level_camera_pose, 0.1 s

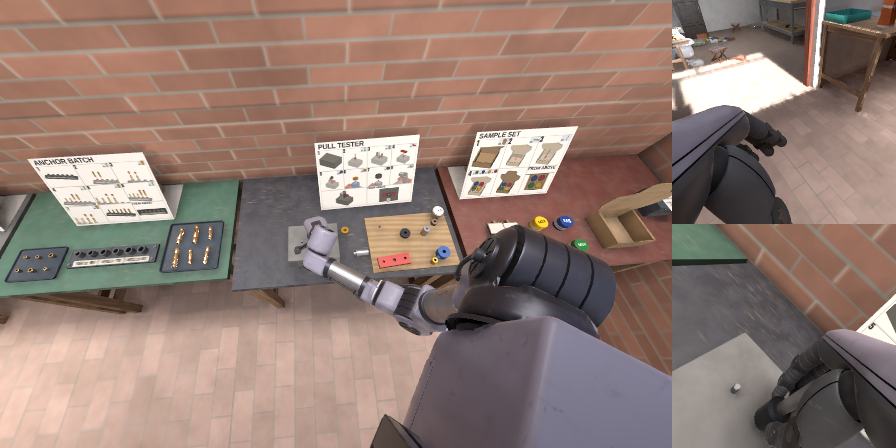R -88 854 375, 0 100 -1, -33 1 94, 18, tips 14 30 124, 22 64 125, 5 61 125, -12 58 122, -30 59 110. L -228 767 -307, -49 86 15, 18 -7 98, 96, tips 15 12 123, 26 -105 124, 5 -106 125, -16 -106 122, -40 -102 103. Base. Head -59 63. Camera 1748, 0 89 45, 100 0 0
R478713344500600499467501594018t500500500i500500500m500500500r500500500l500500500 L443692173451586515518493598096t500500500i500500500m500500500r500500500l500500500 B500500500 E500500

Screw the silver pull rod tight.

R477714344501600500519500598003t504514496i499491498m500497499
